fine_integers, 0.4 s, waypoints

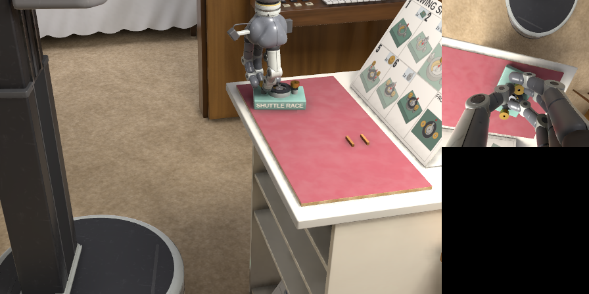R 527 -9 72, 0 0 -100, -35 94 0, 15, tips 0 -13 177, 30 -4 167, 0 26 179, -30 -4 167. Base. Camera 387 -1414 717, 2 86 -51, 100 -2 -1
52656,-857,7243,-5507,30926,-5,1517,0,-1271,17684,3034,-352,16692,0,2575,17855,-3034,-397,16709,0,0,0

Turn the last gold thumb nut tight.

52423,-830,7217,1596,31369,-31,73,0,962,16562,3034,-319,16772,0,625,17216,-3034,-324,16717,-45,0,5
